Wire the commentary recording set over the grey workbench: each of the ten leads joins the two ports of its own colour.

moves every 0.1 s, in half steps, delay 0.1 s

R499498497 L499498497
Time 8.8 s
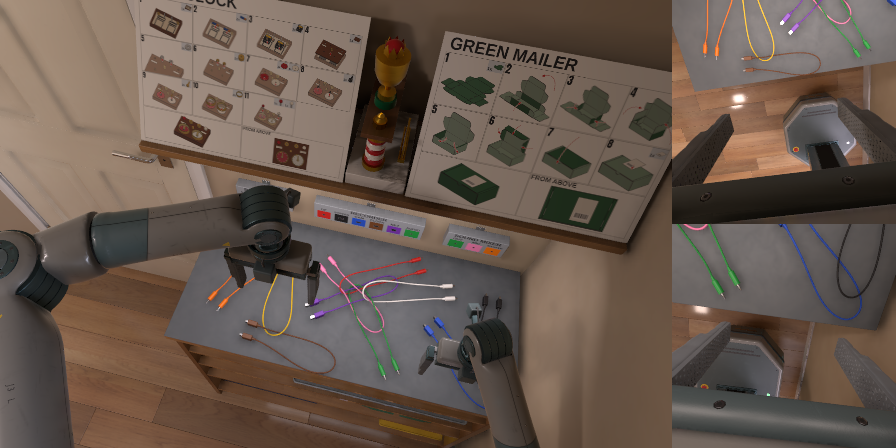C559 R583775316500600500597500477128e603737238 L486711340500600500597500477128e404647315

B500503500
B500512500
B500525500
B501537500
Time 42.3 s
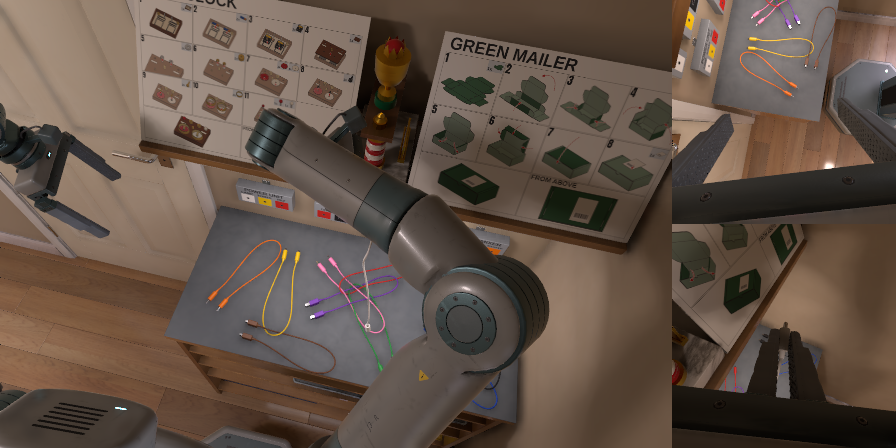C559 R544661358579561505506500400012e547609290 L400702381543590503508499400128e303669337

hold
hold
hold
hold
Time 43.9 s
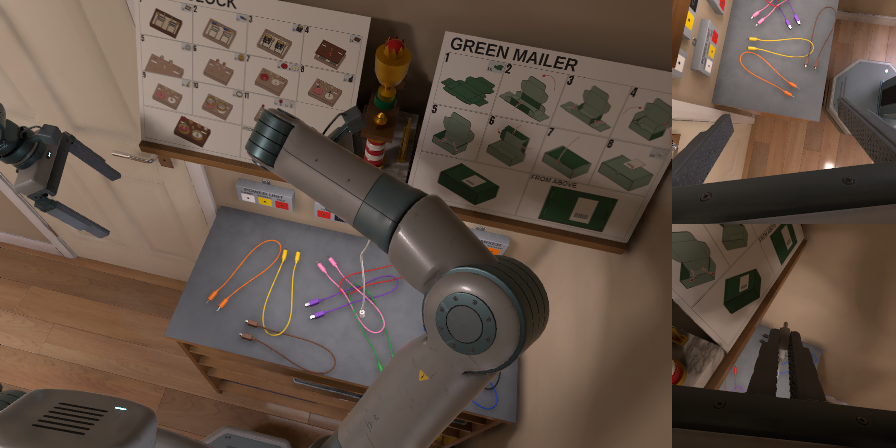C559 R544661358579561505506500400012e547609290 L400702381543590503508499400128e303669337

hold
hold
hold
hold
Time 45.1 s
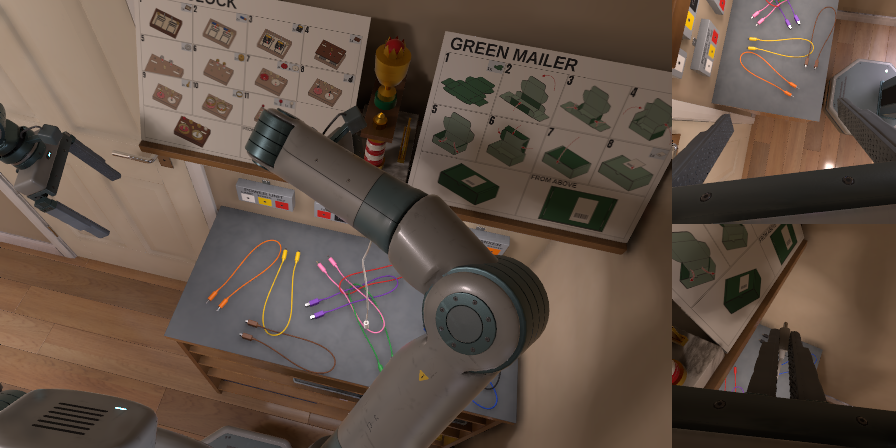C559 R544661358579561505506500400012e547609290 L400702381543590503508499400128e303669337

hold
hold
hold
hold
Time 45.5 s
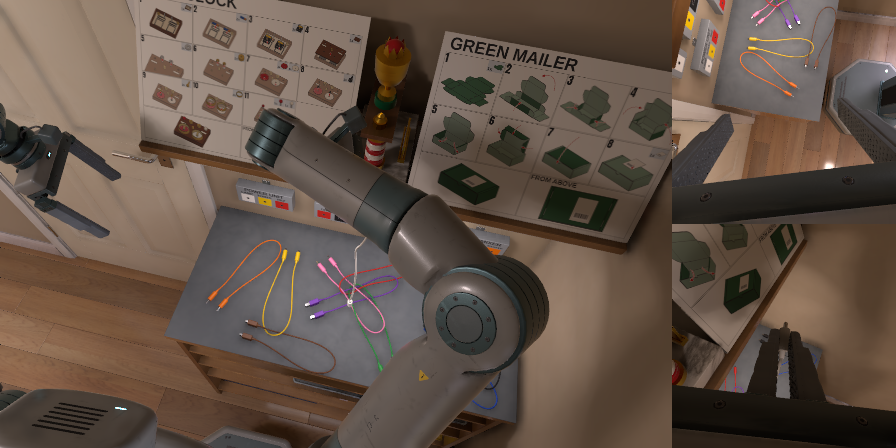C559 R544661358579561505506500400012e547609290 L400702381543590503508499400128e303669337

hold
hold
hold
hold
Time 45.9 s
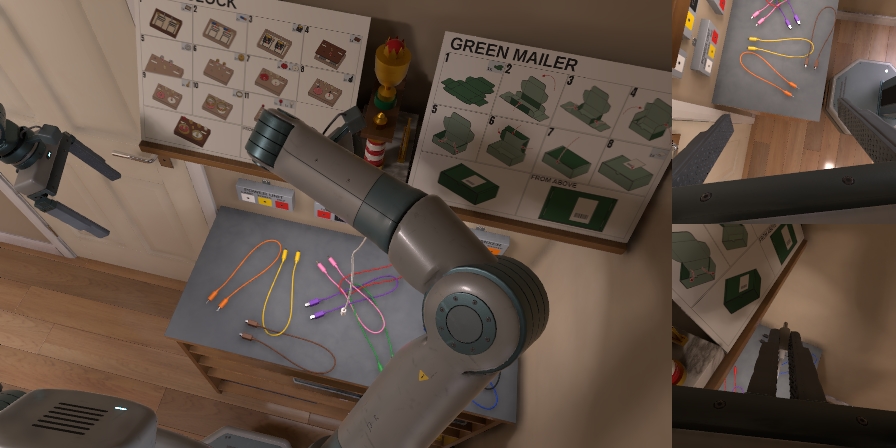C559 R544661358579561505506500400012e547609290 L400702381543590503508499400128e303669337

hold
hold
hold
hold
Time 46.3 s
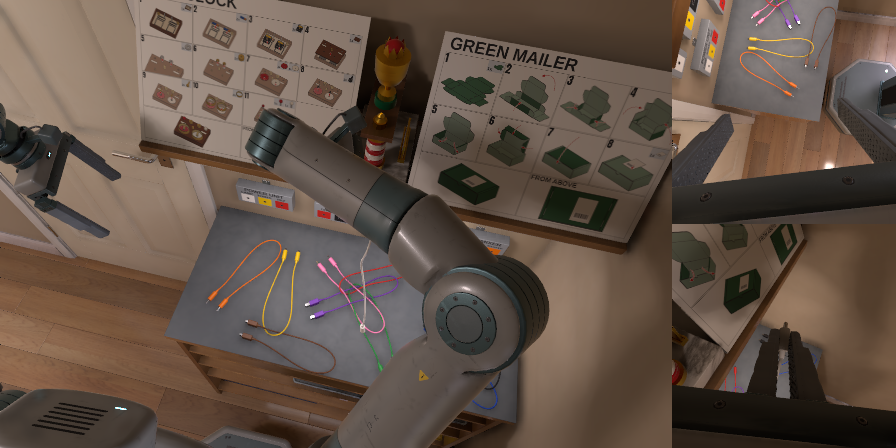C559 R544661358579561505506500400012e547609290 L400702381543590503508499400128e303669337

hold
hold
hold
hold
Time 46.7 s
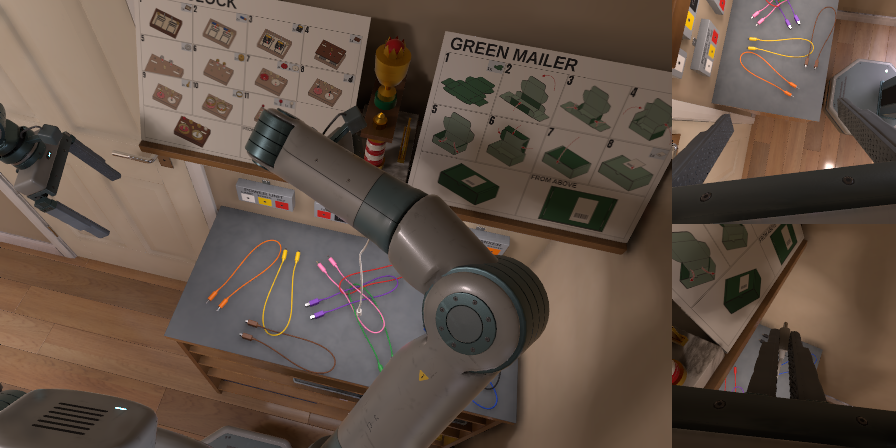C559 R544661358579561505506500400012e547609290 L400702381543590503508499400128e303669337

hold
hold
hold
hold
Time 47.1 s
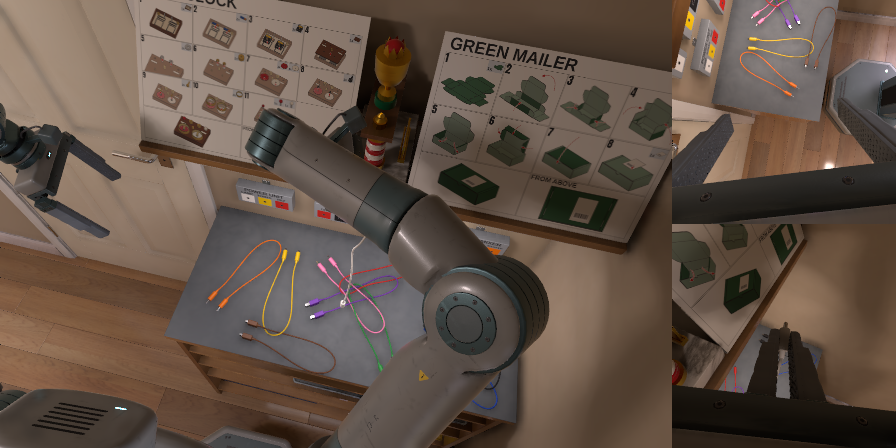C559 R544661358579561505506500400012e547609290 L400702381543590503508499400128e303669337

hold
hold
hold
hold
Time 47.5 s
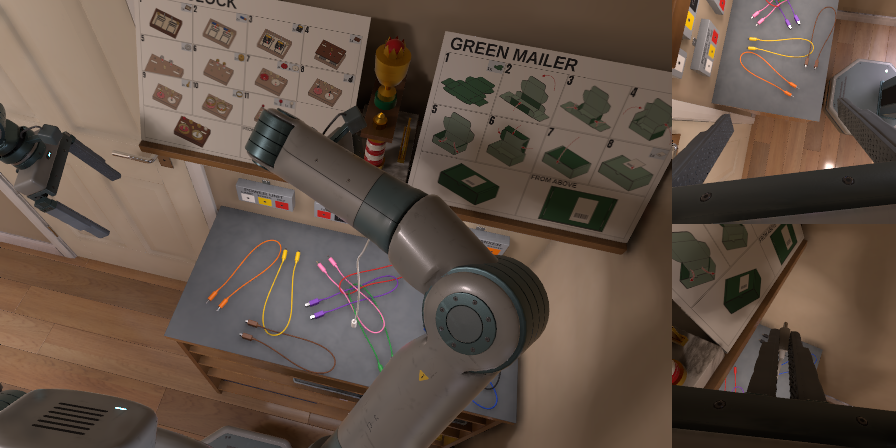C559 R544661358579561505506500400012e547609290 L400702381543590503508499400128e303669337

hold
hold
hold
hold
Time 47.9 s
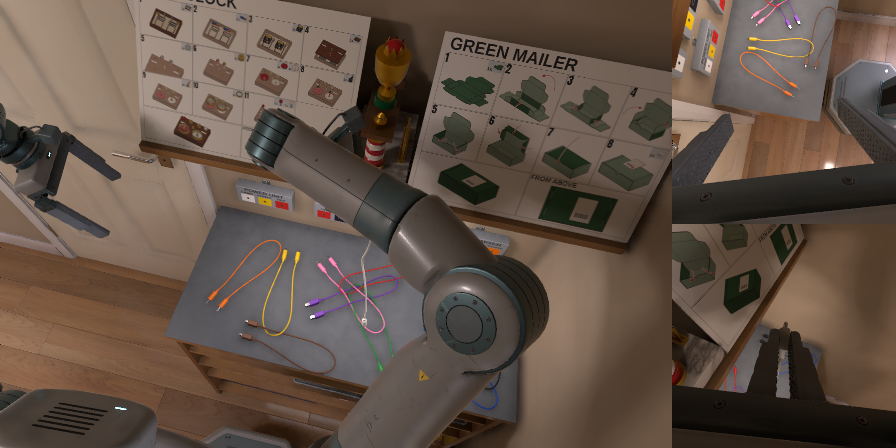C559 R544661358579561505506500400012e547609290 L400702381543590503508499400128e303669337

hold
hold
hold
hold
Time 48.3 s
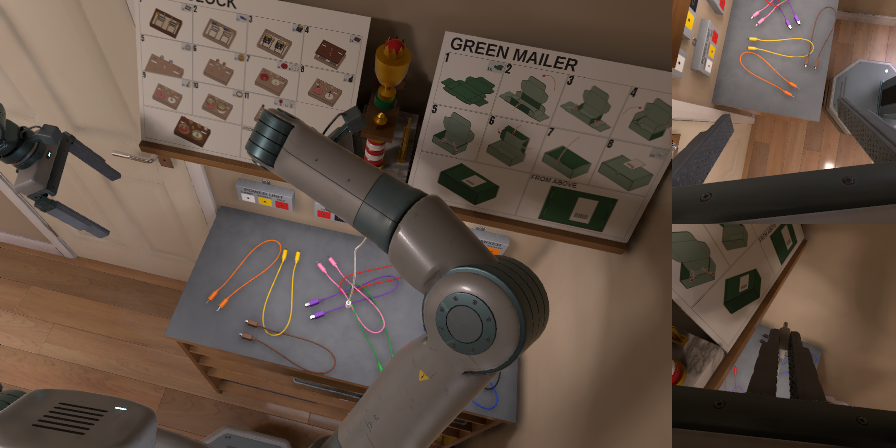C559 R544661358579561505506500400012e547609290 L400702381543590503508499400128e303669337

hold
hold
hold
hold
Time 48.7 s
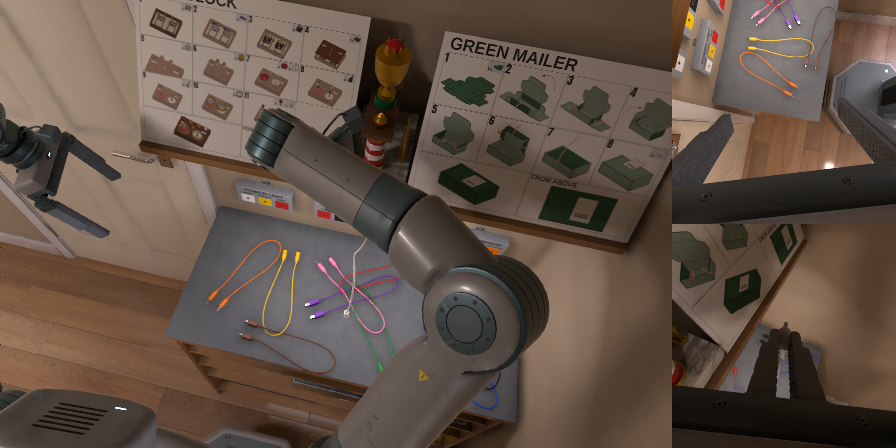C559 R544661358579561505506500400012e547609290 L400702381543590503508499400128e303669337

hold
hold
R501500496
R491500499
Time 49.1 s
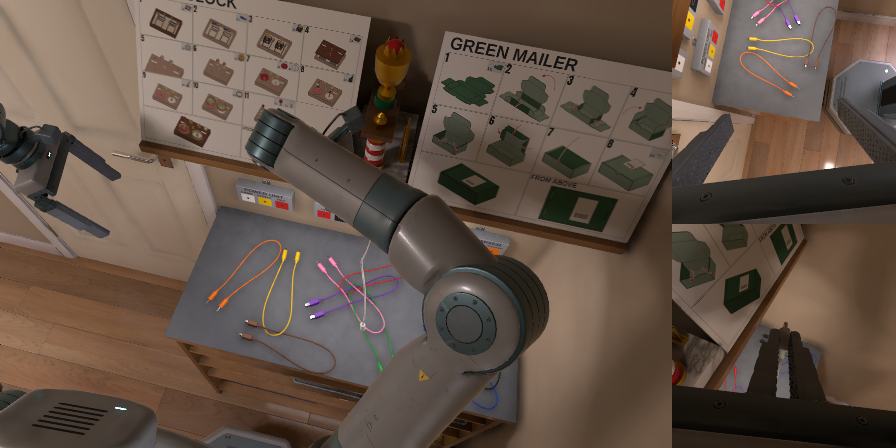C559 R544661358579561505506500400012e547609290 L400702381543590503508499400128e303669337

R477502502
R459504507
R444506511e439484522
R427508516e417476524
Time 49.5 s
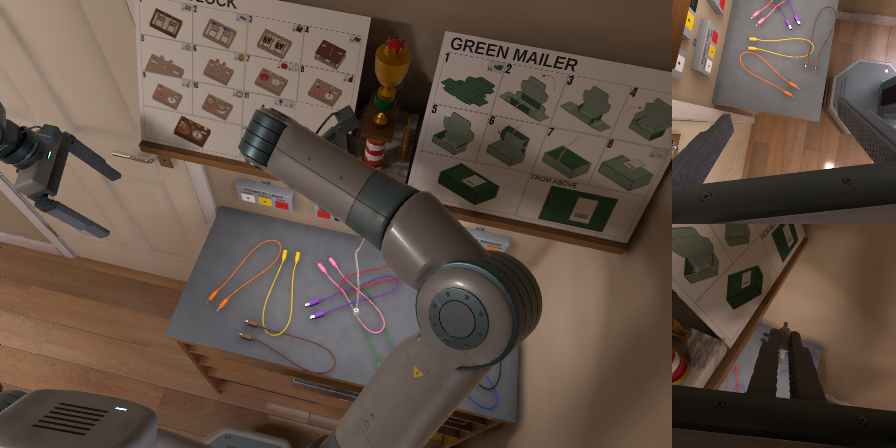C559 R540662359579561505506500400012e542608293 L400702381543590503508499400128e303669337

R415510520e408480530
R405514520e413494540
R405516520e418504546
R405518520e420508547
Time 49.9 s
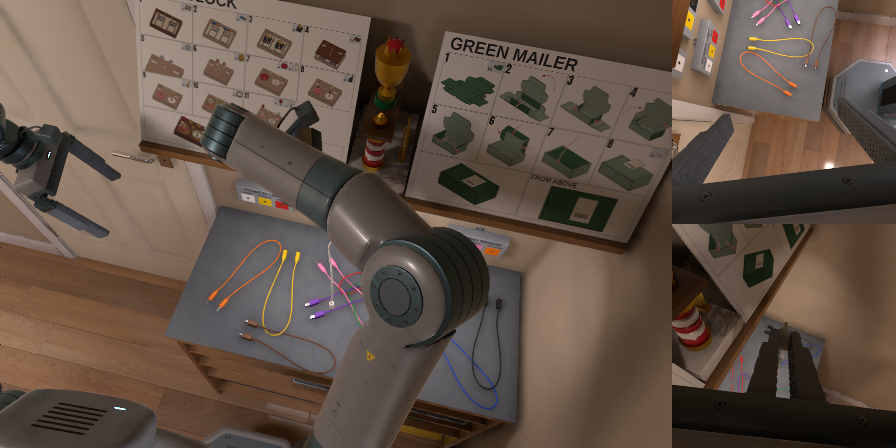C559 R524664363579561505506500400012e526606299 L400702381543590503508499400128e303669337

R405518520e418510546
R403516519e408508540
R403516519e393504527
R403516519e392506524
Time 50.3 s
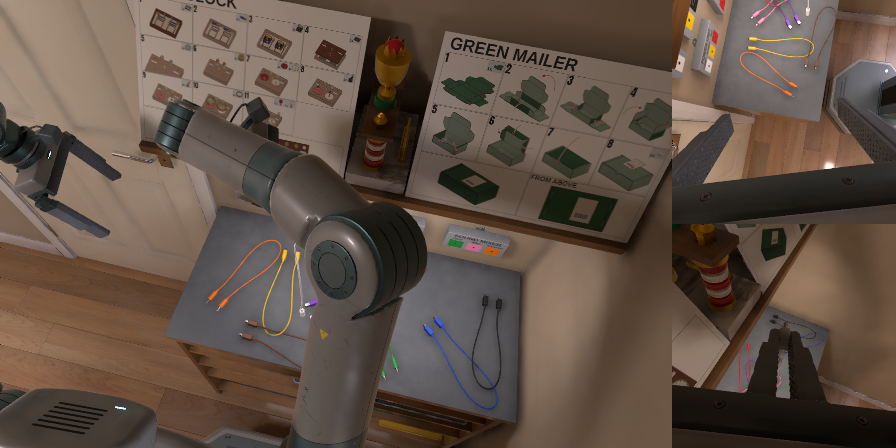C559 R507667367579561505506500400012e511607305 L400702381543590503508499400128e303669337

R403516519e402516528
R406518519e412526535
R407520520
R411526518
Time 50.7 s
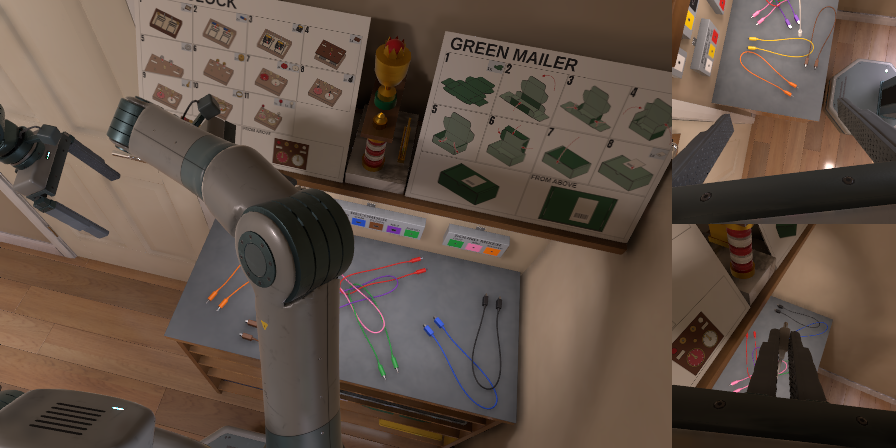C559 R490670371579561505506500400012e494610310 L400702381543590503508499400128e303669337

R418532515
R431544509
R446554505502498501500
R467568502502496501500e479534534
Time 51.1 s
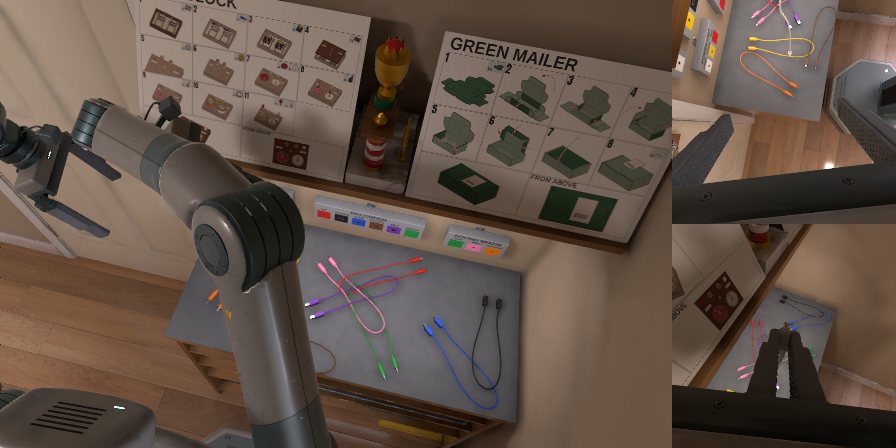C559 R475676374579561505506500400012e483616315 L400702381543590503508499400128e303669337

R483576501502492504500
R501588498504488508500
R515594496506482509500
R524600492508476513500
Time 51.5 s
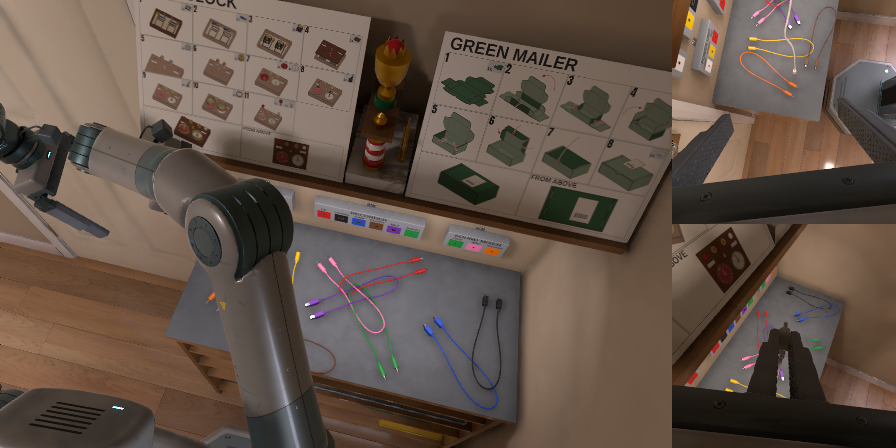C559 R472691375577563510511502401012e485619319 L400702381543590503508499400128e303669337

R527602492508472517500
R527606489508468520500e565502510
R523610487509466523500e567504511
R517610485508464524500e568510514
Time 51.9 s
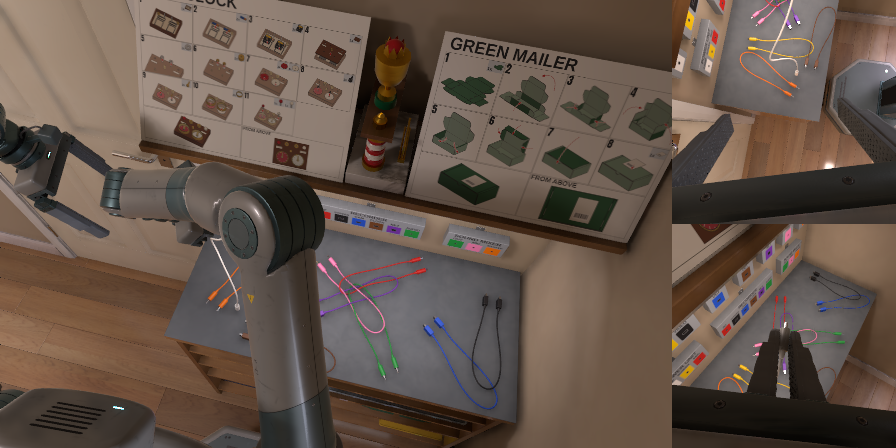C559 R477709374568568526528509404012e496619321 L400702381543590503508499400128e303669337

R509610487507462526500e569520522
R497610493504462527500e564532531
R486610503504460527500e556542538
R472606517502460526500e546554546
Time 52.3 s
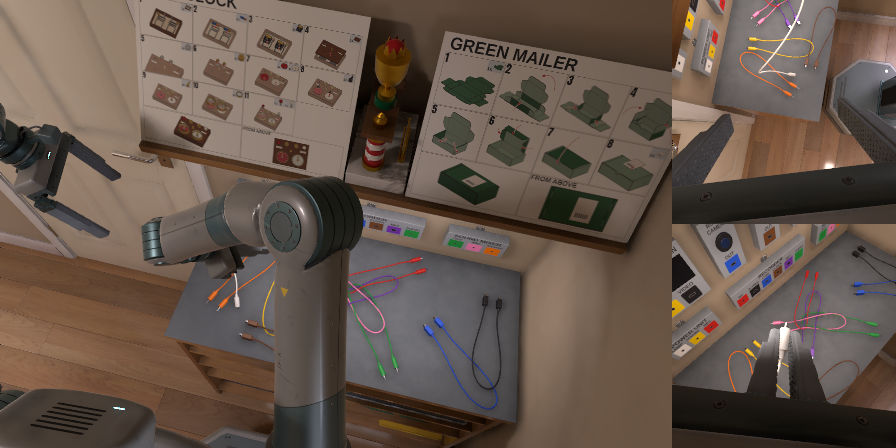C559 R478729372550575543547518414012e507623325 L400702381543590503508499400128e303669337

R462602532503460524500e555580561
R450598549503460521500e572618580
R445594564504460519500e588656588
R440592578505460518500e591680583
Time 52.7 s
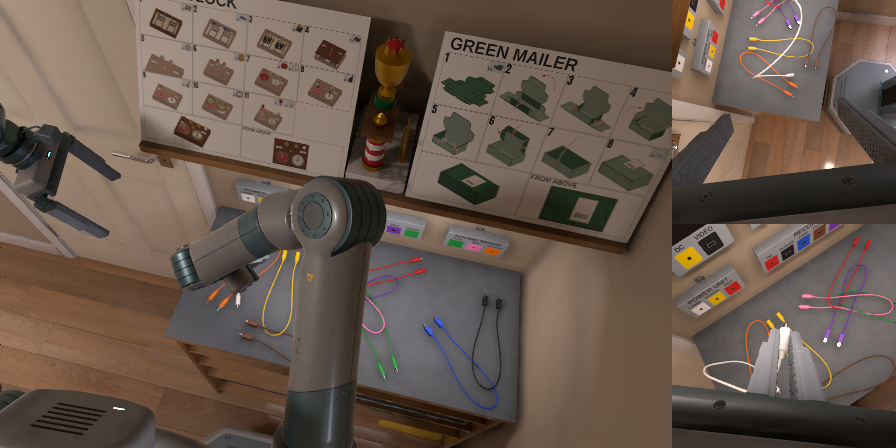C559 R469749380524580554565528429012e518641337 L400702381543590503508499400128e303669337

R442590586508462517500e582686567
R443586589510462514500e559662549
R445584593513462513500e535632533
R446582594513462513500e519604522
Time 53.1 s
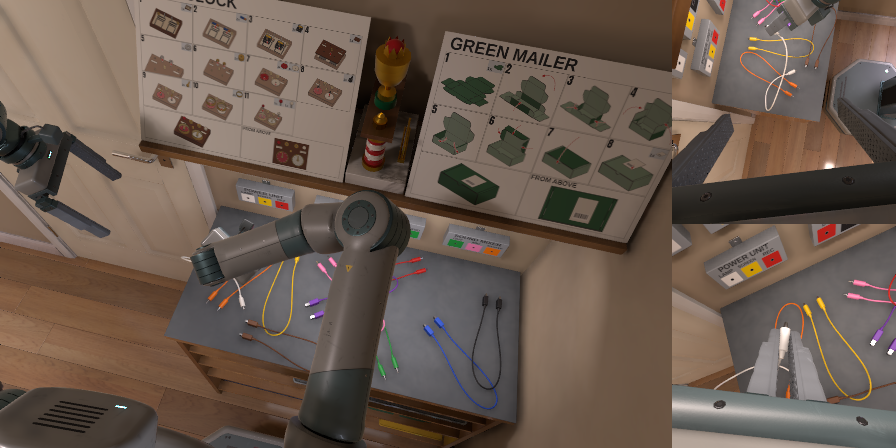C559 R460763394506580560575535444012e529669347 L400702382543590503508499400128e303669337

R451582597513462513500
R461578601511464512500
R469572604512466511500e508586510
R480564605511472509500e496578509
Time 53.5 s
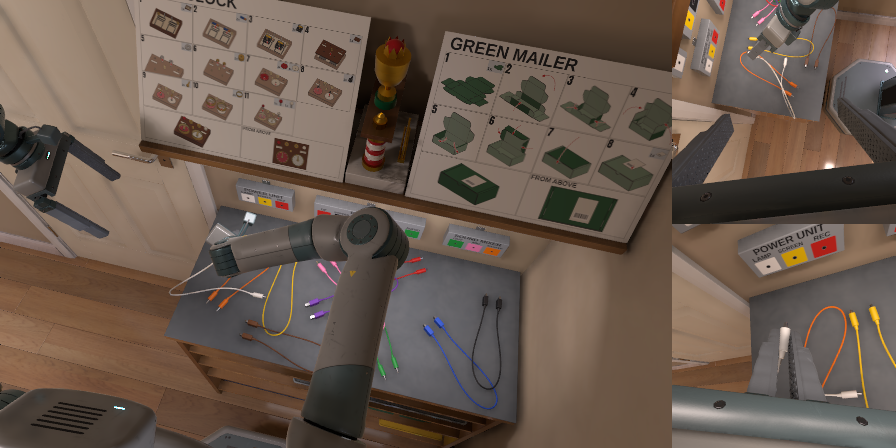C559 R451778411487576564582544465012e531685350 L400702381543590503508499400128e303669337

R488554600510478507500e487564508
R497540594508484506500e480550508
R504528584507488504500
R509514569
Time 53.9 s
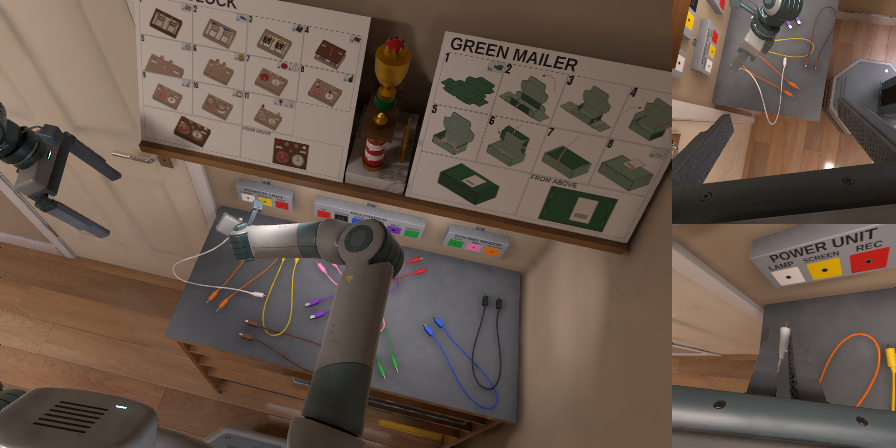C559 R449788428475572565584549478012e529694351 L400702381543590503508499400128e303669337

R512506554
R510500536
R508498524
hold
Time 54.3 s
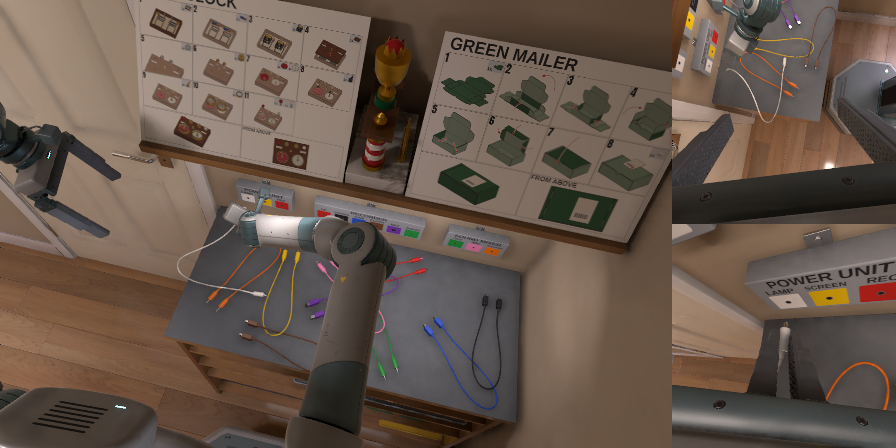C559 R450790437473571565584550480012e526696351 L400702381543590503508499400128e303669337

R504496505
hold
hold
hold
